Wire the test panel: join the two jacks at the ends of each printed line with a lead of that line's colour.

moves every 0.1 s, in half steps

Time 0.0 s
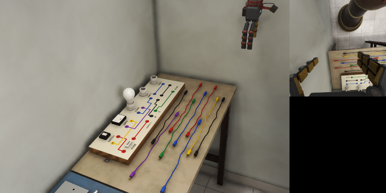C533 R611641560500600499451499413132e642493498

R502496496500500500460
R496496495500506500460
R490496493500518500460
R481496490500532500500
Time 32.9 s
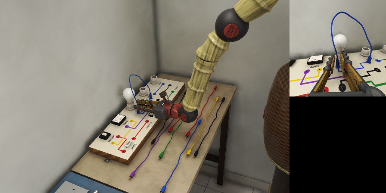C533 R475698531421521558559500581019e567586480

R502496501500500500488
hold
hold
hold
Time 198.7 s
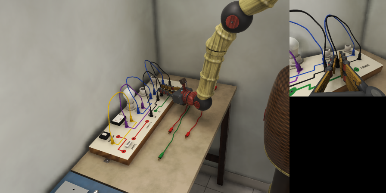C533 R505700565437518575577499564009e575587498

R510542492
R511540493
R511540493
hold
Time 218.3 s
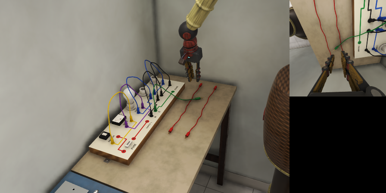C533 R547680558514597519423499564025e588530502

R534512541488592516500
R533518538488590516500
R528534531490582513500
R521546524495568509500
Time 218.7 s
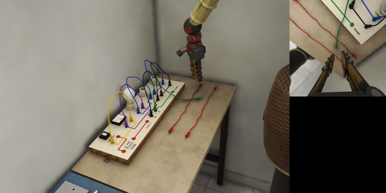C533 R552686566511599503474500597025e591535513

R514550513497542505500
R505540503501520503500
R502520497
hold
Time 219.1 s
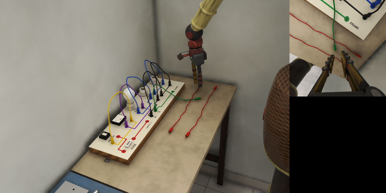C533 R553694567510599501488500599025e590542518

hold
R501496498
R501498498500500500500
R497498494
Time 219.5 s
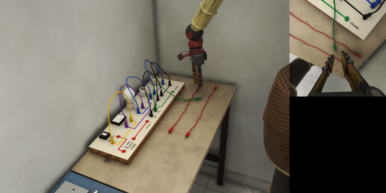C533 R553694567510599501488500599025e590542518

R492498486500498500500
R489512482500496500500
R489536482500496500500
R491554483500496500500
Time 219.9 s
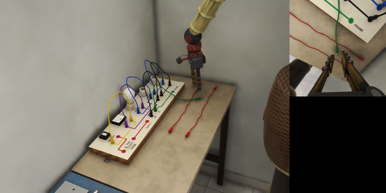C533 R551699564511599501486500599025e588544518

R493556489
R496544491
R499530495
R500514496502498501500
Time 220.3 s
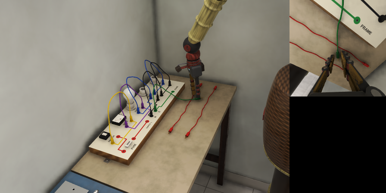C533 R550708563511599501485500599025e585551519

R502504497
hold
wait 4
R499496497
hold
